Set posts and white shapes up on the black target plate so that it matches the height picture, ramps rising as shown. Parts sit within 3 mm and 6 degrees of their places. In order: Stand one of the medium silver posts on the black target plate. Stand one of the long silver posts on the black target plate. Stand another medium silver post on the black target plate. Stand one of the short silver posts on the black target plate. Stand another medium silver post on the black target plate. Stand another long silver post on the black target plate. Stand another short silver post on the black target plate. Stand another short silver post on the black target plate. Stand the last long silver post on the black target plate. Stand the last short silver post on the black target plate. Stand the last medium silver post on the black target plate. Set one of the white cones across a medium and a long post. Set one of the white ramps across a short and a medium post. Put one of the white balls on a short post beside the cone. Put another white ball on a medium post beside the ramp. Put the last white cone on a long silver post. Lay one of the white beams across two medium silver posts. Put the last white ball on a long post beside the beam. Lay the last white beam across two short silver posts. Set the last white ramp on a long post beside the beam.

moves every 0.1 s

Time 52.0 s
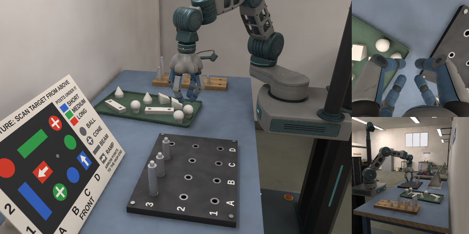C528 R505611492499600499446498416033t500474657i526500658m500526657r474500658e562531540

R519501562501520499500
R519501561501520499500
R518502560501520499500
R518502561501520499500
R518501562500520499500e532495523
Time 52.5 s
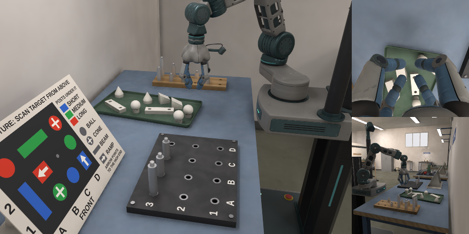C528 R516612528499600499417499444033t500474657i526500658m500526657r474500658e579524556

R518501562500520499500
R519501561501520499500
R518502560501519499500
R518502561501519500500
R519502562500518500500
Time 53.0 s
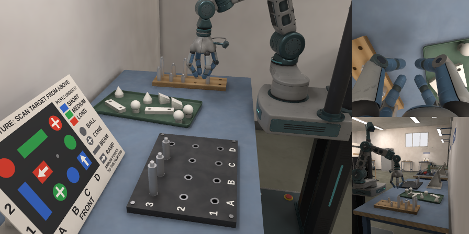C528 R526613557500600499404500473033t500474657i526500658m500526657r474500658e594522565

R518504561500515499500
R517507559501511499500
R516513552501507500500
R513518543
R508520527e497507507
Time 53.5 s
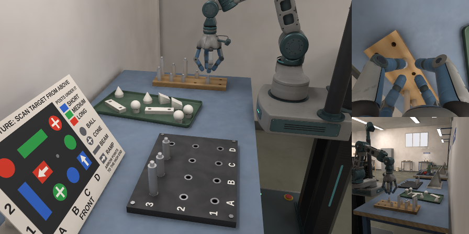C528 R535618587500600499400500494033t500474657i526500658m500526657r474500658e599523572

R503518512e495506504
R501511503501500500500e496505501
hold
hold
hold
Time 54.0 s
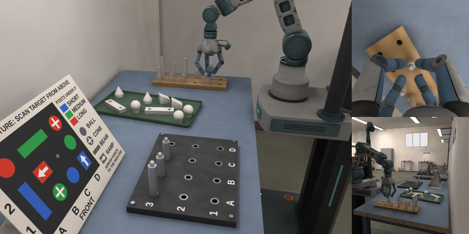C528 R537624592500600500400500494033t500474657i526500658m500526657r474500658e598525573

hold
hold
R499499499
hold
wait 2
R500504500
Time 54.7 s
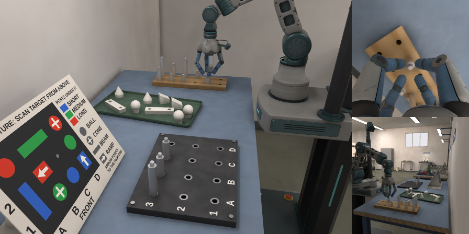C528 R536623592500600500400500494033t500474657i526500658m500526657r474500658e598525573

R500509500499501500500
R500513500
R501516500
R501517500
R500515500
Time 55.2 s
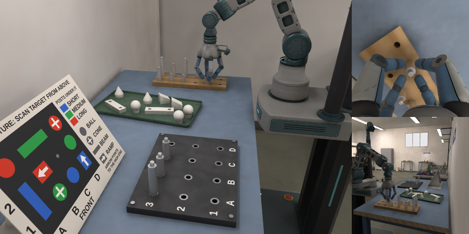C528 R537630592500600499400500495033t500474657i526500658m500526657r474500658e595526574

R500512500
R500508500t500504500i494500500m500495500r506500500
hold
Rt500504500i494500500m500495500
Rt500504501i494500500m500495500r506500500
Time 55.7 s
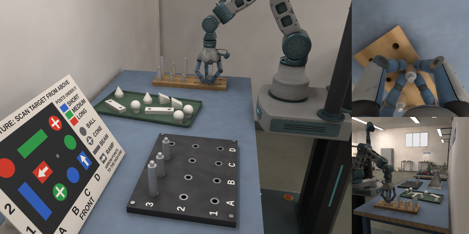C528 R537634592500600499400500495025t500477657i521500658m500522657r479500658e593527575

Rt500504501i494500500m500495500r506500500
Rt500505500i494500500m500495500r506500500
Rt500506499i499500499m500500499r500500499
Rt500502499i496500498m500498499r503500498
Rt500505498i489500495m500491496r511500495
Rt500509495i482500491m500483492r518500491
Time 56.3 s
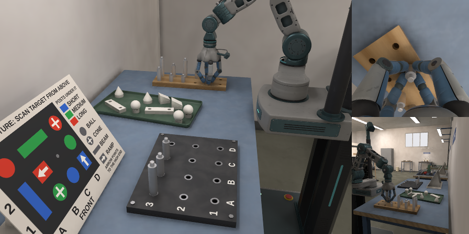C528 R537634592500600499400500495018t500482658i518500658m500519658r481500658e593527575

R500499500t500512494i478500489m500479490r522500489
R500494500
R500488499
R500480496r520500489
R499476489
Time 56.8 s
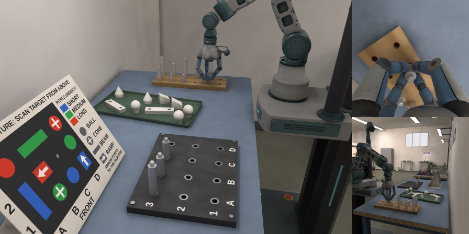C528 R537630592500600499400500495016t500483657i517500658m500518658r483500658e595526574

R498477473500498499500
R498481456500496499500
R498487443500492499500
R498493438500488500500
R497498436500483500500
